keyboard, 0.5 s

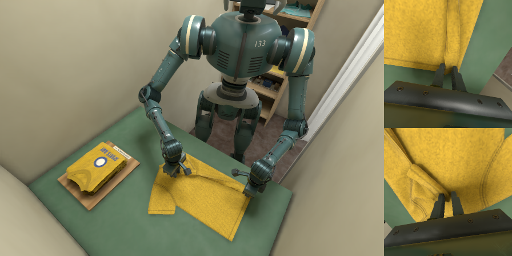R -48 826 478, 4 100 7, -55 7 -83, 17. L 278 828 388, 3 100 6, 55 -7 83, 18. Base. Camera 1633, 2 73 68, 100 -3 0

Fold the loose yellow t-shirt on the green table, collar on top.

R> a13 f1 s20 k3 j2 L> a13 f1 s20 k3 j3
